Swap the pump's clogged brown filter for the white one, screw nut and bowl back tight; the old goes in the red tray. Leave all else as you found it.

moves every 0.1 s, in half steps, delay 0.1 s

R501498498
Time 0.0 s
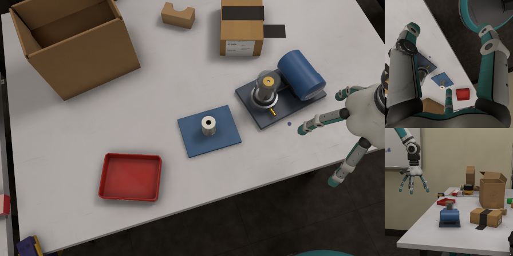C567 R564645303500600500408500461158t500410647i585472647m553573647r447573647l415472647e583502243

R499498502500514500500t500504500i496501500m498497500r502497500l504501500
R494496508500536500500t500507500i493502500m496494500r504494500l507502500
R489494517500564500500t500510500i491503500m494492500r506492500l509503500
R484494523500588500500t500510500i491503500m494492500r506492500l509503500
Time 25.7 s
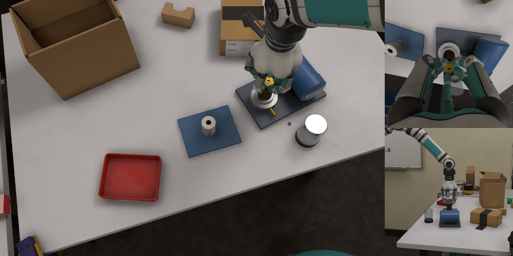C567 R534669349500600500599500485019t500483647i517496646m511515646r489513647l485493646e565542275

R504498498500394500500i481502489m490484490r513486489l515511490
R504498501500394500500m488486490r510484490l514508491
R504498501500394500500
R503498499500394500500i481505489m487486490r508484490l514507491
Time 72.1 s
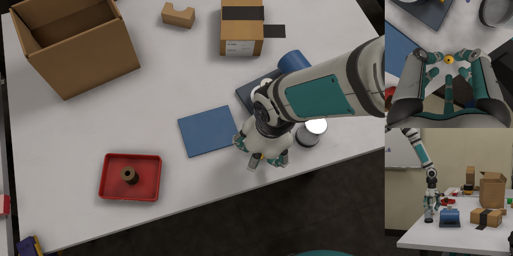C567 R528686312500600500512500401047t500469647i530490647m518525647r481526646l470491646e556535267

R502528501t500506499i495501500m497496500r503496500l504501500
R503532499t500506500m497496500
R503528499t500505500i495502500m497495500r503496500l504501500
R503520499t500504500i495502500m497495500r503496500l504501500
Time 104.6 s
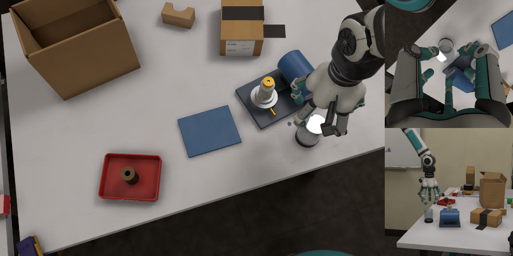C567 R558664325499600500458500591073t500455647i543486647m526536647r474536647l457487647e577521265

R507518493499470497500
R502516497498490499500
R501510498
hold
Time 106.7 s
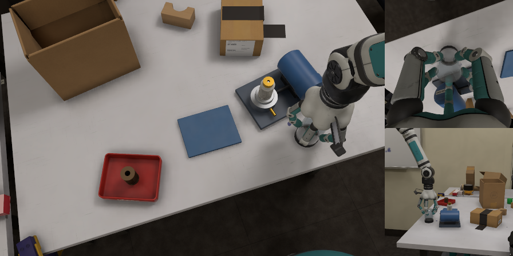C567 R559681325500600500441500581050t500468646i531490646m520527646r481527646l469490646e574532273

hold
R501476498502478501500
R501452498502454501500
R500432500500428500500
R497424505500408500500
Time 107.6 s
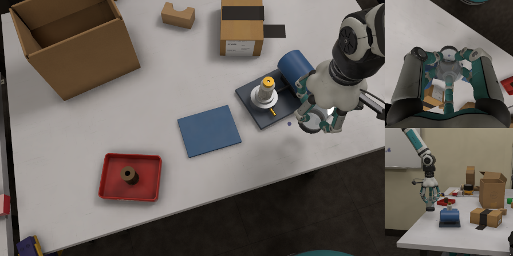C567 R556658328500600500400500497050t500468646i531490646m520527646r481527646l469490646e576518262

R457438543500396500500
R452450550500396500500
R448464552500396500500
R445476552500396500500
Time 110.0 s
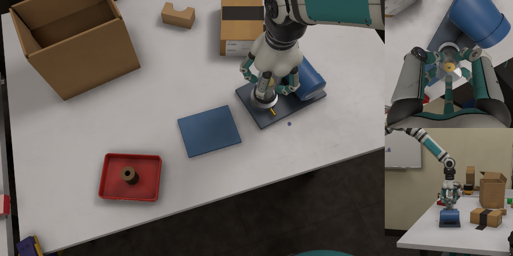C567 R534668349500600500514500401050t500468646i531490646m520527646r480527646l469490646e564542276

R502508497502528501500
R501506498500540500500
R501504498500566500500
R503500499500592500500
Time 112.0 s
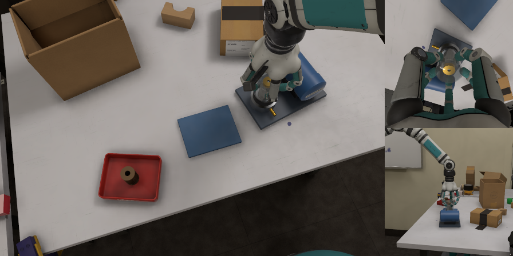C567 R534671349500600500524500597050t500468646i531490646m520527646r480527646l469491646e564543276

R501498498500608500500
R501498498500610500500
R503498499500610500500
R503498499502608501500
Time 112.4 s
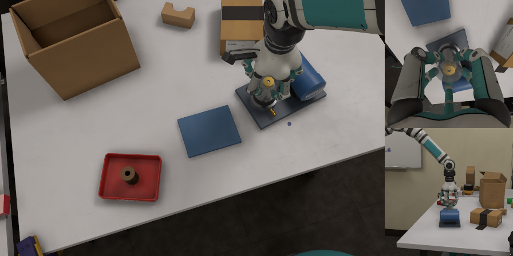C567 R534671349500600500587500550050t500468646i531490646m520527646r481527646l469491646e564543276

R503498499500608500500
R503498499500610500500
R503498499500610500500
R503498499500608500500
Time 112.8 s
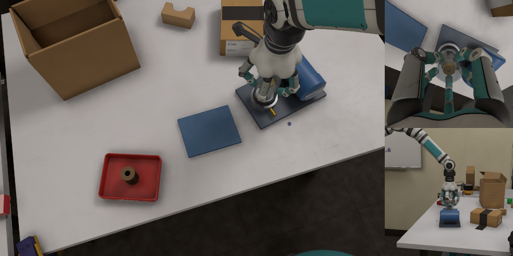C567 R534671349500600500596500472050t500468646i531490646m520527646r481527646l469490646e564543276

R503498499500608500500
R503498499500602500500
R503498499500566500500
hold
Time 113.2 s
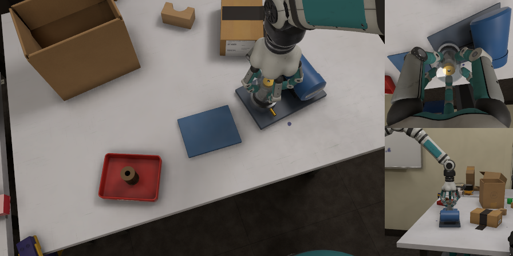C567 R534671349500600500558500418050t500468646i531490646m520527646r480527646l469490646e564543276

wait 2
Rt500509497i487505495m490489495r508488495l514505495
Rt500499500i499500500m500499500r501500500l501500500
R501498498500498500500i501500500m501500500r500501500l499500500
hold
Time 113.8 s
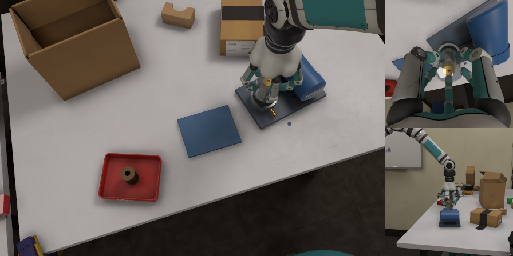C567 R534671349500600500557500418054t500466646i533490647m521528647r479529647l467490647e564543276

R503498499500498500500t500500499m500500499r500500499
R503498499500490500500t500499500i500499500m500501500l499500500
R503498499500456500500t500497500i502499500m502502500r498502500l497499500
R501498498500418500500i503499500m502502500
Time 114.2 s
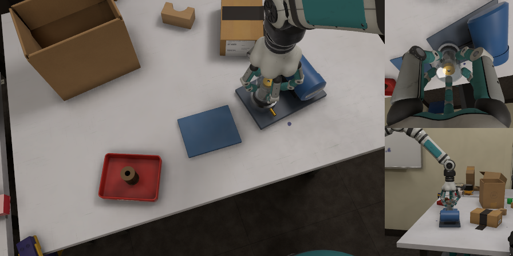C567 R534671349500600500568500427056t500465646i533489646m521529646r478530646l465489647e564544276

R501498498502398501500m501501500r499502500l498500499
R501498498502396501500t500499500l499500500
R504498498500396500500t500499500i501499500m500501500
R504498498500396500500l500499500
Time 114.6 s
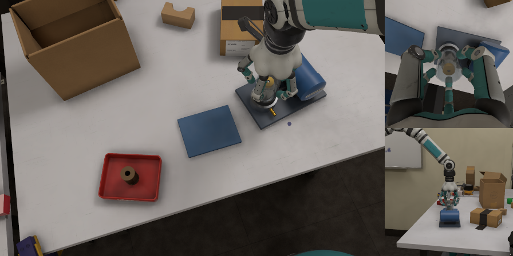C567 R534671349500600500600500493060t500462646i536489646m522530646r477531646l463489646e564543276

R503498499500394500500
R501498498500394500500
R501498498500396500500
R501498498500396500500
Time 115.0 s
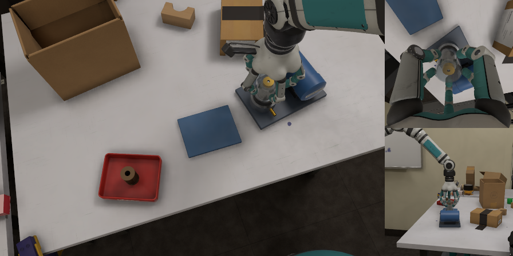C567 R534671349500600500576500565061t500462646i536488646m522531646r477531646l464488646e564543276

R503498499500396500500
R503498499500396500500
R503498499500396500500
R502498497500394500500
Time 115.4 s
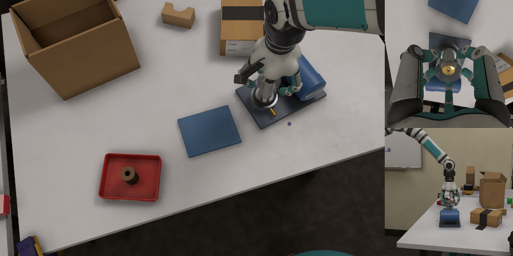C567 R534671349500600500509500600061t500462646i536488646m522531646r477531646l464488646e564543276

R502498497500394500500
R501498498500396500500
R503498499500396500500
R503498499500396500500
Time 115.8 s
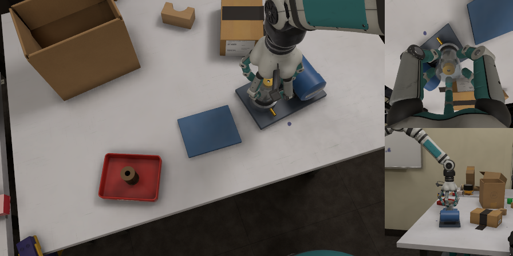C567 R534671349500600500437500577061t500462646i536488646m522531646r477531646l464488646e564543276

R503498499500396500500
R501498498500394500500
R501498498500394500500
R501498498500396500500
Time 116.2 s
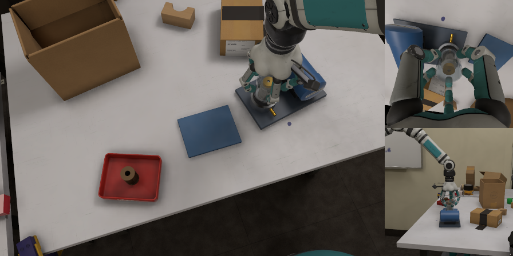C567 R534671349500600500401500511061t500462646i536488646m522531646r477531646l464488646e564543276

R503498499500396500500
R503496499500396500500
R503496499502396501500
R501498498502402501500
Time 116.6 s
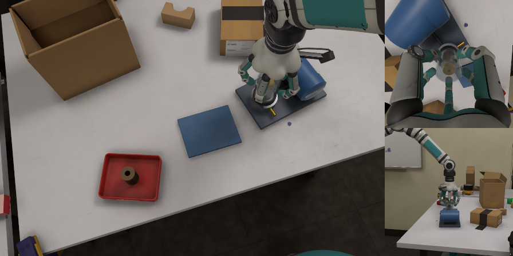C567 R534671349500600500421500439061t500462646i536488646m522531646r477531646l464488646e564543276

R501498498500438500500
R501498498500476500500
hold
hold
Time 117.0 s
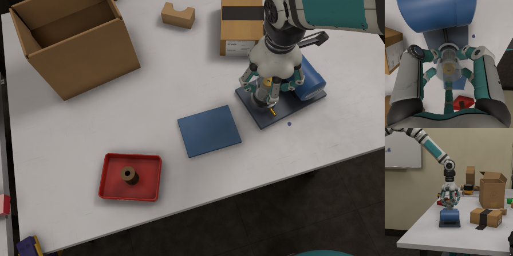C567 R534671349500600500441500419061t500462646i536488646m522531646r477531646l464488646e564543276

R503498499500502500500t500501500i499501500m499499500l501501500
Rt500504500i496502500m498496500r502497500l504502500
R503498499500502500500
Rt500504500i495501500m497496500l504501500
R501498498500502500500t500504500i500499500m500501500r502497500l504501500
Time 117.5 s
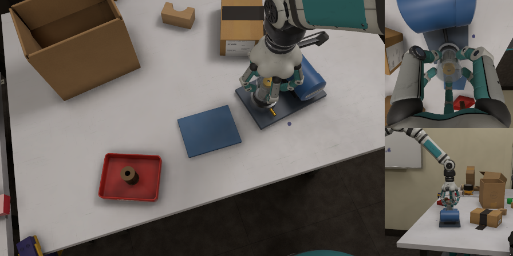C567 R534671349500600500440500420055t500465646i534489647m521529647r479529646l467490646e564543276

R501498498500504500500t500499500r502497500l500499500
Rr500499501
R502498497500508500500t500508497i488504496m493490496r505493497l510503496
R504498498500544500500t500516494i478507491m487482491r511484492l521507491
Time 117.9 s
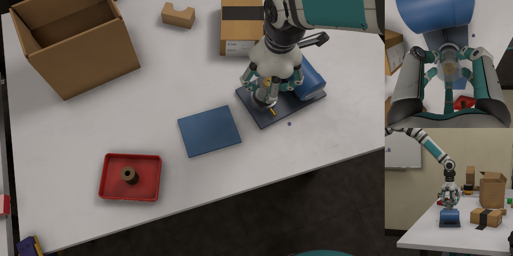C567 R534671349500600500439500421055t500465647i534488647m521529646r480528647l467489647e564543276

R503498499500582500500t500521491i472510486m483477487r516478486l527509486
R501498498500600500500
R501498498502604501500i474509487m485478488r515479488
R501498498502604501500l526507487
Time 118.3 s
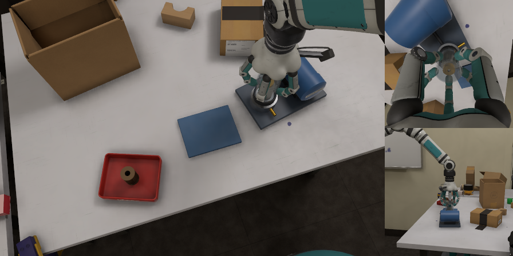C567 R534671349500600500405500468050t500467646i531489646m519527646r481527646l469490646e564543276

R501498498500604500500
R501498498500604500500
R501498498500604500500
R501498498500604500500
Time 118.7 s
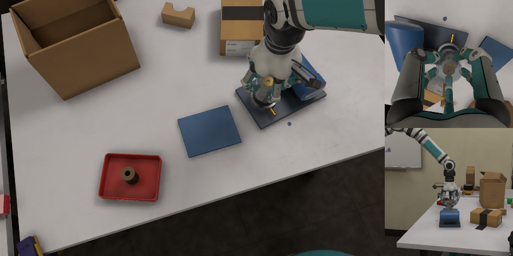C567 R534671349500600500410500543050t500467646i531489646m519527646r481527646l469490646e564543276

R501498498500604500500
R501498498502604501500
R501498498502604501500
R501498498500606500500
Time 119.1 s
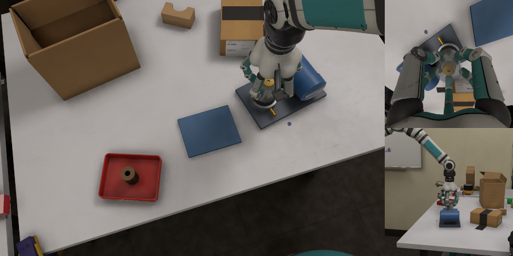C567 R534671349500600500465500594050t500467646i531489646m519527646r481527646l469490646e564543276

R501498498500606500500
R501498498500604500500
R501498498500604500500
R503498499500604500500
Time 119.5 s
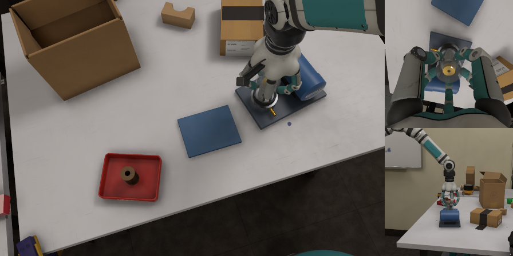C567 R534671349500600500540500592050t500467646i531489646m519527646r481527646l469490646e564543276

R503498499500600500500
R501498498500578500500
R501498498500554500500
R501496498500542500500
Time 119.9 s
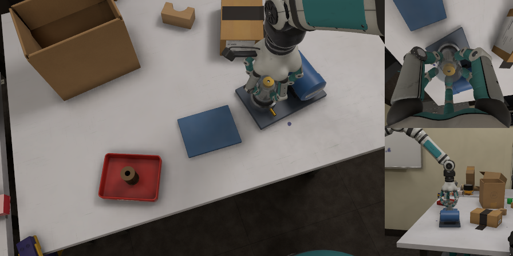C567 R534671349500600500587500549050t500467646i531489646m519527646r481527646l469491646e564543276

R501496498500540500500i475511487r513479489
R503498499500540500500
R503498499500542500500
R503496499500542500500
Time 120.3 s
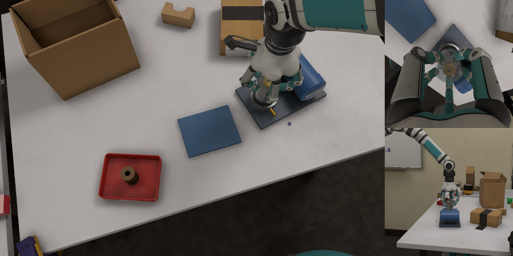C567 R534671349500600500597500522050t500467646i531488646m520527646r482527646l469491646e564543276

R503496499500540500500i475512487m483479488r512478489l526505488
R503496499500530500500i475514487r510477489l526502488
R503498499500496500500i476517486m478481487r507475489l526499488
Ri476518486m477483487r505474489l527497488
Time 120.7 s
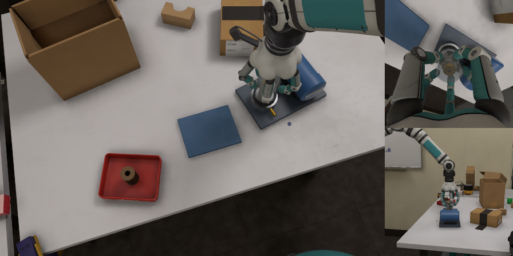C567 R534671349500600500600500502050t500467646i530485646m523524646r486529645l469495646e564543276

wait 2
Ri476518486l528498487
Rt500516493i479512489m484484490r509481491l523501490
Rt500506498i492506497m493494497r502492497l509500497
R502498497500502500500t500499500i500499500m500500501r499500500l500500501
Rm500501500l499500500
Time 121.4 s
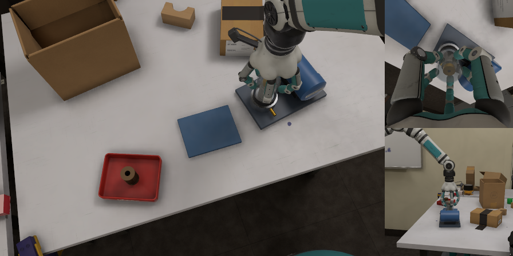C567 R534671349500600501600500509053t500465646i532486647m523526647r483530646l467493647e564543276

Ri500501500r499500500
Rt500500499i500501500m500501500r499500500l500499500
R503498499t500498500i502501500m500502500r498502500l498499500
R503488499t500493500i507500500m502506500r495505500l493496500
R503472499500502500500t500490500i512500499m504510500r493507500l490495500
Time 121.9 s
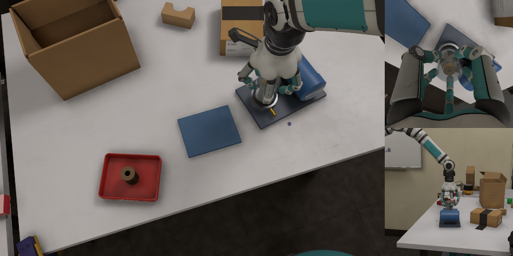C567 R534671349500600500600500508059t500462646i535486647m524529646r480532646l465492646e564543276

R503454499t500489500i512498499m506510500r491508500l489494500
R501442498t500489500i511498500m506510500r491508500l489494500
R502424501t500489500i510497500m506509500r492509500l489495500
R503414499t500489500i510497500m506510500r493509500l489496500
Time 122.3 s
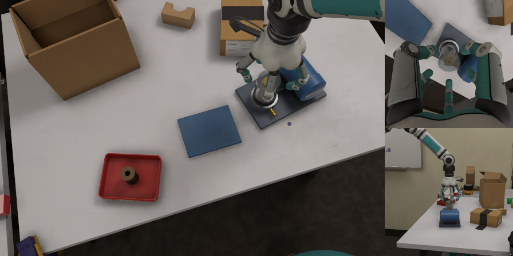C567 R534659349500600501600500507087t500448646i549484646m530541647r470541646l451485647e566536272

R503414499t500489500i511497500m507510500r493510500l489496500
R503422499t500489500i511497500m507510500r493510500l489496500
R503434499t500489500i511496500m507510500r493510500l489496500
R503446499t500489500i511496500m507509500r493509500l489496500
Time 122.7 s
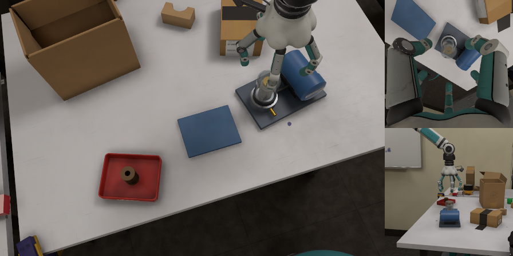C567 R534642349500600501600500507116t500434646i562480646m539553647r462553647l438480647e568527268

R503458499t500489500i511496500m507509500r493509500l489496500
R503468499t500489500i511497500m507509500r493509500l489496500
R501482498t500489500i511497500m507509500r493509500l489497500
Rt500488500i511497500m507509500r493509500l489497500
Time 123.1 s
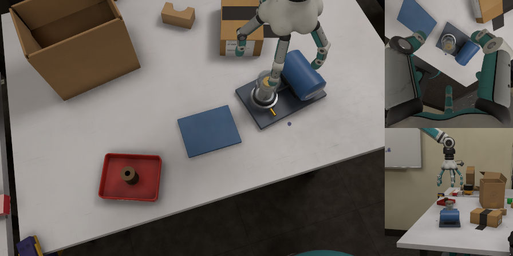C567 R534636349500600500600500507145t500419646i576475647m547565647r453565647l424475647e569525266

Rt500491500i510497500m505508500r494508500l490497500
hold
Rt500498500m501502500l498499500
R503498499
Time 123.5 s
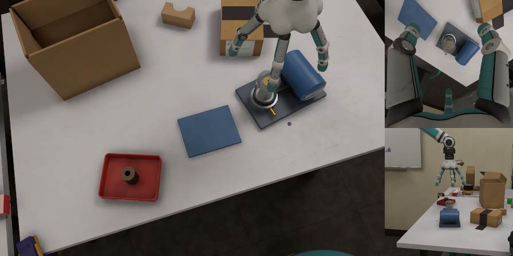C567 R534636349500600500600500507158t500410646i586472647m553573647r447573647l414472647e569525266

hold
hold
hold
hold
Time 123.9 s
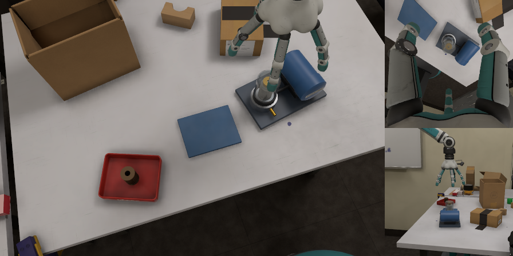C567 R534636349500600500600500507158t500410646i586472647m553573647r447573647l415472647e569525266

hold
hold
hold
hold
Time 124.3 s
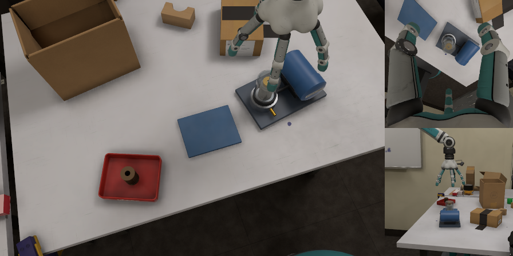C567 R534636349500600500600500507158t500410646i586472647m553573647r447573647l415472647e569525266

done
